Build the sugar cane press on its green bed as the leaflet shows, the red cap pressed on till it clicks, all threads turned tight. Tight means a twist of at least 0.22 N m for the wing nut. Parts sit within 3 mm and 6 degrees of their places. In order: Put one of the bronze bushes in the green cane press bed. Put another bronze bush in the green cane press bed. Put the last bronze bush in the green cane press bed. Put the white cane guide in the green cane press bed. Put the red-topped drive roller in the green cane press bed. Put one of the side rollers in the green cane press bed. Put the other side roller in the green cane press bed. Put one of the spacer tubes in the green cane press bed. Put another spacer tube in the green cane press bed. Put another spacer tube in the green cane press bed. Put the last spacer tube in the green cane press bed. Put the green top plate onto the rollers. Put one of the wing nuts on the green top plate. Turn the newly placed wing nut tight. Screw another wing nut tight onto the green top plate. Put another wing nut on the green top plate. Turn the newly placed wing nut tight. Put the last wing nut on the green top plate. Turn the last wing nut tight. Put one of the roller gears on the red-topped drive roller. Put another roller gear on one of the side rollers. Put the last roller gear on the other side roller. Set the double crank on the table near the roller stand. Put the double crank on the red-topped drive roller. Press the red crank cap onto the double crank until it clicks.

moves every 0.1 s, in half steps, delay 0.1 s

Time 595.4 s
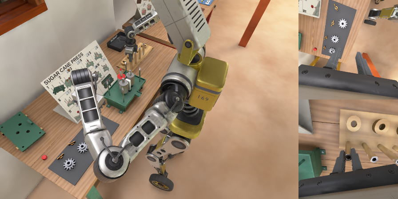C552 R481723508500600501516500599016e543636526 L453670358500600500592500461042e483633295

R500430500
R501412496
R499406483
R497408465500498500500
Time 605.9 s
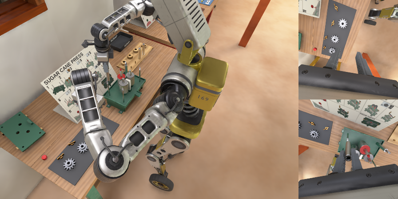C552 R456675431500600500495500600016e506612482 L453670358500600500592500461042e483632295

hold
hold
R494504500
R485508499
R490510499
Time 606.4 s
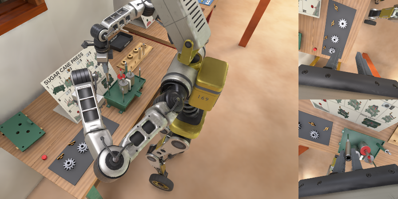C552 R455676431500600500494500600016e506612481 L453670358500600500592500461042e483632295

R496510499
R500512500
R500512500
hold
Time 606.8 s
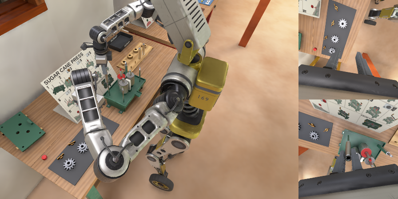C552 R454678431500600500494500600016e505614481 L453670358500600500592500461042e483632295

R500502500
hold
hold
R502520501
R501540503
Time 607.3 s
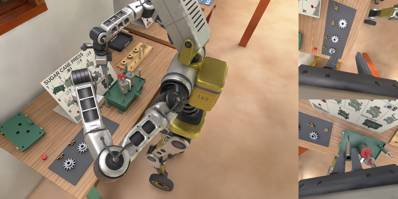C552 R453679431500600500494500600016e505614481 L453670358500600500592500461042e483632295

R499560502
R500572500
R500576500
R500572500
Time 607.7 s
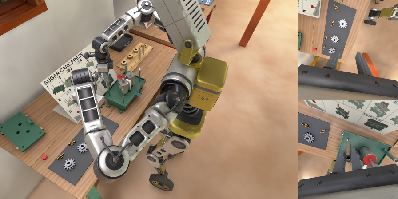C552 R454694431500600500494500600016e502620481 L453670358500600500592500461042e483632295

R500562500
R500550500
R500536500
R500524500500500500514
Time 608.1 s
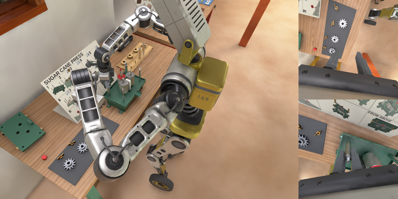C552 R454706431500600500494500600016e500627480 L453670358500600500592500461042e483632295

R500512500
hold
hold
R500496500
R500478500
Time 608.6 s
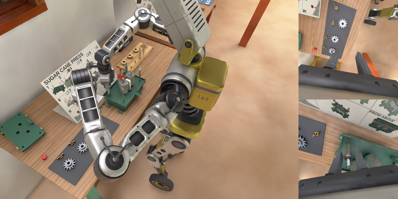C552 R454709431500600500494500600030e500629480 L453670358500600500592500461042e483632295

R500458500
R502444501
R504436506500500500503e513460506
R510434528
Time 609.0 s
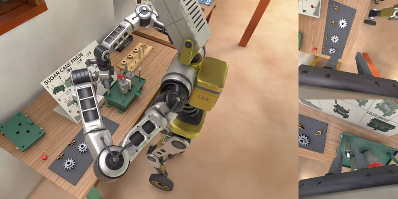C552 R454701431500600500494500600030e501625481 L453670358500600500592500461042e483632295

R519438552
R529444573
R532450582
R534468589501502498500
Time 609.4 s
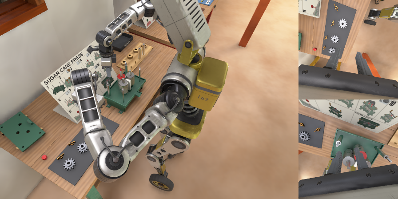C552 R458687441500600500495500600033e508616490 L453670358500600500592500461042e483632295

R537488594
R538506597
R538516597e560506562
R538520597e562506556
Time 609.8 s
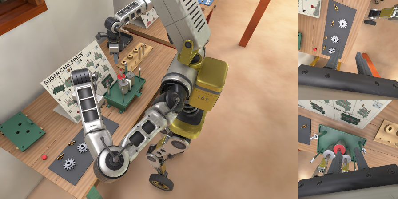C552 R466683461500600500495500600033e521615506 L453670358500600500592500461042e483632295

R536522596
R537526594500502500500
R537528594
R537532592
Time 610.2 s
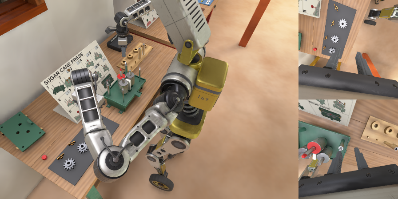C552 R474688483500600500496500600033e535618518 L453670358500600500592500461042e483632295

R535536591
R535538591
R535540591502502501500e554524522
R534540589e547524517
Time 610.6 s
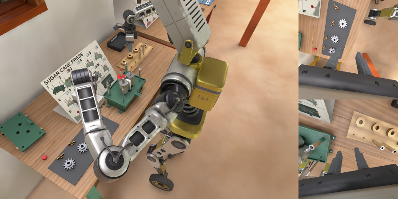C552 R482696503500600500496500600033e549625526 L453670358500600500592500461042e483632295

R534538589e546524515
R533538586e540532513
R531536579500502500500e539534510
R527536566
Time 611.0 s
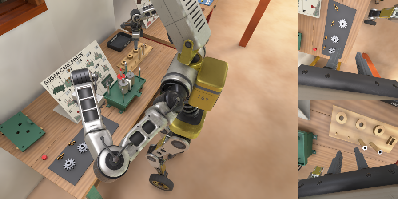C552 R490705523500600500497500600033e559631530 L453670358500600500592500461042e483632295

R519532550
R512528529
R505524512
R501514504
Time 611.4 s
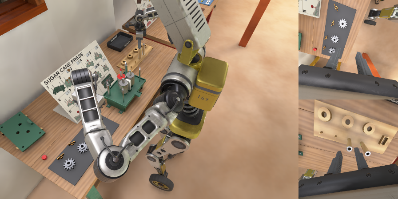C552 R495712534500600500498500600033e563635531 L453670358500600500592500461042e483632295

hold
hold
hold
R501514498
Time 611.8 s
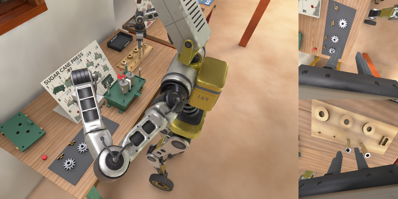C552 R495714534500600500498500600033e563636531 L453670358500600500592500461042e483632295

R501528498
R500534500
R500532500
R503528499
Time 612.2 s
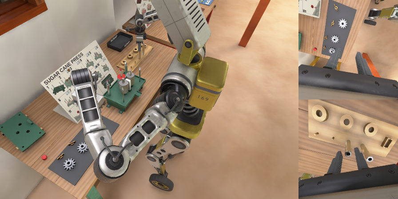C552 R495720534500600500498500600033e562637531 L453670358500600500592500461042e483632295

R500520500
R500510500
hold
hold
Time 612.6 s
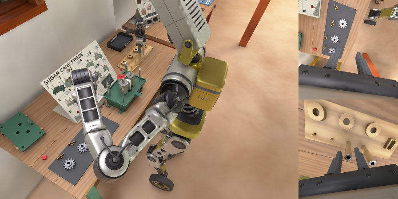C552 R495723534500600500498500600033e561638531 L453670358500600500592500461042e483632295

R500500500500500500467
hold
hold
hold
R500496500
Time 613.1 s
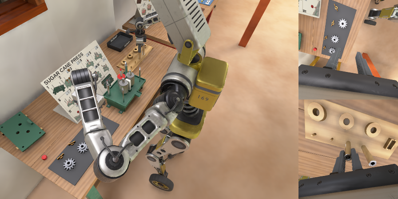C552 R495723534500600500498500600016e561638531 L453670358500600500592500461042e483632295

R500480500
R500458500
R500432500
R499414496
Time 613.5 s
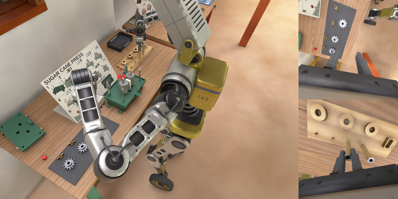C552 R495719534500600500498500600016e562637531 L453670358500600500592500461042e483632295

R501412477
R504418455e511472497
R505428434
R507438420
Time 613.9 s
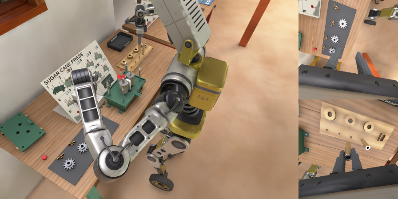C552 R495700529500600500498500600016e567632531 L453670358500600500592500461042e483632295

R506446416
R507448414500498500500
R506452411
R506454410498498499500e476466490
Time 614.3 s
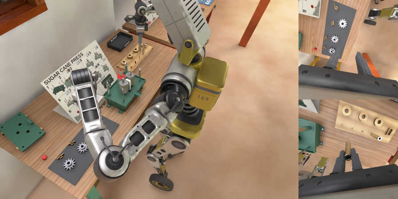C552 R497687511499600501497499600016e566628530 L453670358500600500592500461042e483632295

R508460406
R506464403
R506470403
R506474403498498499500
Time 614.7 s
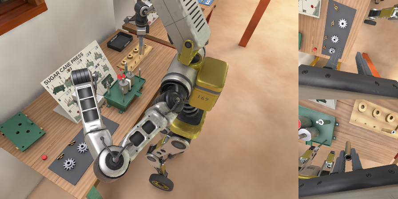C552 R498678490500600500496500600016e560621527 L453670358500600500592500461042e483632295

R505480407
R505486413e449464471
R505494426500498500500e455466471
R506500443
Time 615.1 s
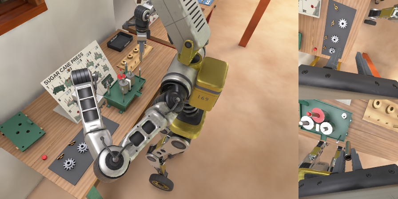C552 R499673470500600500496500600016e549613522 L453670358500600500592500461042e483632295

R503510465
R501516484498500499500
R500512494
hold
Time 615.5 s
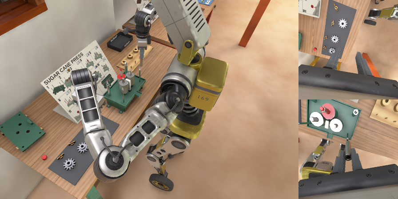C552 R500675461500600500495500600016e543610519 L453670358500600500592500461042e483632295

hold
hold
R493504502
R487508502
R489508501499500502500
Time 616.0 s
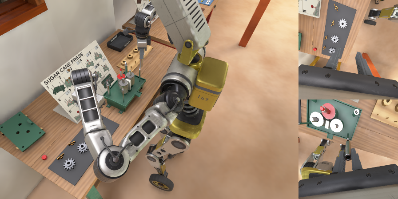C552 R499676461500600500495500600016e542611518 L453670358500600500592500461042e483632295

R496508501
R500510500
R500512500
R500508500
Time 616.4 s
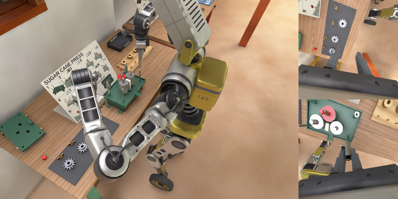C552 R498678461499600500495500600016e541612519 L453670358500600500592500461042e483632295

hold
hold
R500518500
R500540500
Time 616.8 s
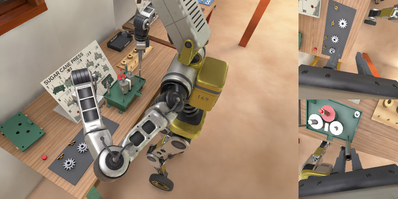C552 R498679461499600500495500600016e541612519 L453670358500600500592500461042e483632295

R500560500
R500572500e479524500
R500576500
R500572500
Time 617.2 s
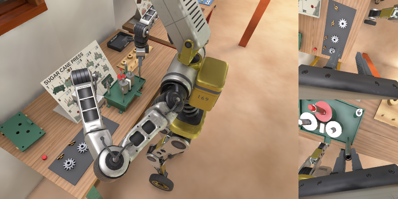C552 R498691461499600500495500600016e537617519 L453670358500600500592500461042e483632295

R500562500
R500550500
R500536500
R500524500500500500514
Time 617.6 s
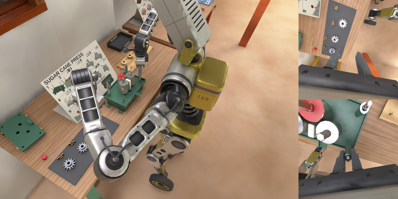C552 R498705461499600500495500600016e533623519 L453670358500600500592500461042e483632295

R500512500
hold
hold
R500496500
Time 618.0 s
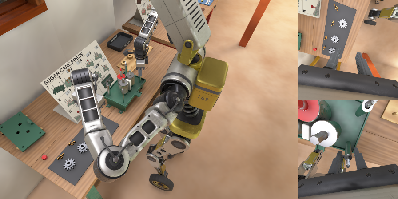C552 R498709461499600500495500600030e532625519 L453670358500600500592500461042e483632295

R499478502
R499456502
R499432508e527462502
R501422521500500500503
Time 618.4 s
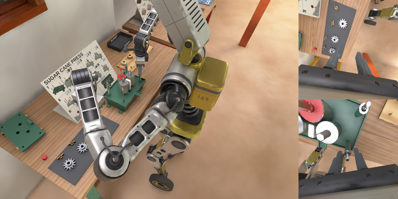C552 R498702462499600500495500600030e533623519 L453670358500600500592500461042e483632295

R504444554
R505478588501502498500
R504504602
R502516604
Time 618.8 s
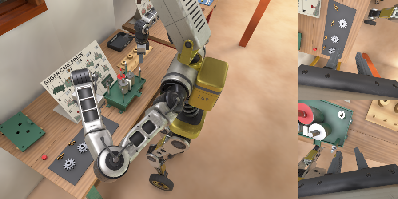C552 R499692476499600500496500600033e547620524 L453670358500600500592500461042e483632295

R504522602502502501500
R504524602e560528515
R504524602500502500500e550520508
R503522602
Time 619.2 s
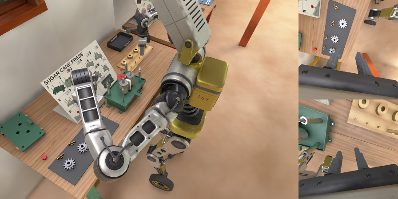C552 R500697499499600500497500600033e562627529 L453670358500600500592500461042e483632295

R503522602503502499500
R504524602503502499500
R504524602
R504524602
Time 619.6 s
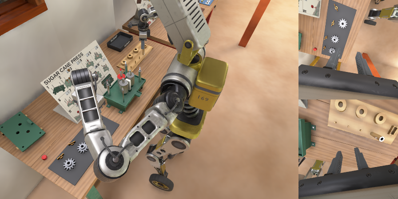C552 R501702521500600500498500600033e570632531 L453670358500600500592500461042e483632295

R503526595502502501500
R503528587
R502528572500502500500
R499528554
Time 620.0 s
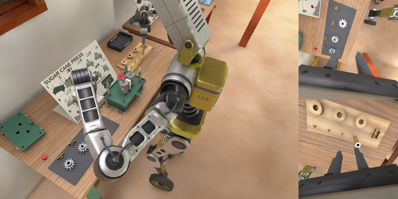C552 R502708542500600500499500600033e571635531 L453670358500600500592500461042e483632295

R498526531
R500522513
R501514503
hold
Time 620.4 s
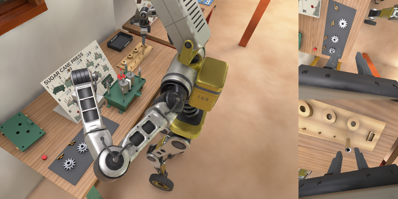C552 R502713548500600500499500600033e569637531 L453670358500600500592500461042e483632295

hold
hold
R500512500
R500526500
R500534500
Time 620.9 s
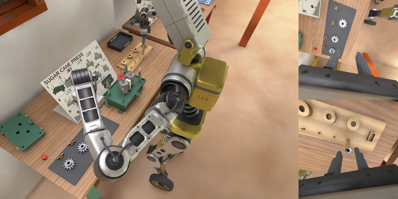C552 R502715548500600500499500600033e568637531 L453670358500600500592500461042e483632295

R500534500502500501500
R500528500
R500520500
hold
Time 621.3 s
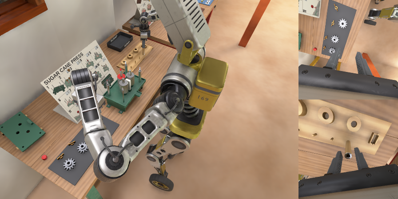C552 R502722548500600501499499600033e567639531 L453670358500600500592500461042e483632295

R500502500
R500500500500500500467
hold
hold
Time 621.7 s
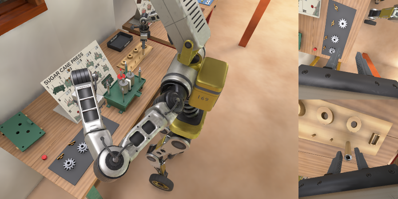C552 R502723548500600501499499600033e566639531 L453670358500600500592500461042e483632295

hold
R500496500
R500478500
R500452500
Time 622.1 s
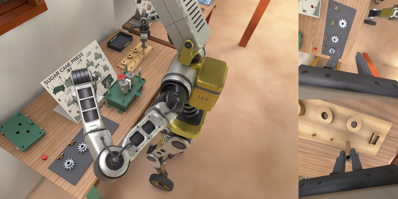C552 R502723548500600501499499600016e566639531 L453670358500600500592500461042e483632295

R500424500
R498408493
R493416464
R489432431
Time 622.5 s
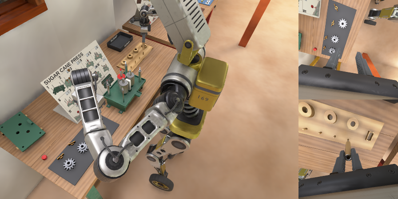C552 R502708547500600501499499600016e570636531 L453670358500600500592500461042e483632295

R484446413e494480498
R481456403498498499500e486476498
R482462400
R482462400
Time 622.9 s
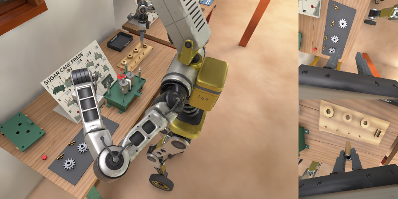C552 R498695529500600501499499600016e570632531 L453670358500600500592500461042e483632295

R480462399
R480462399500498500500
R482462400e452464486
R482462400498498499500e447460483
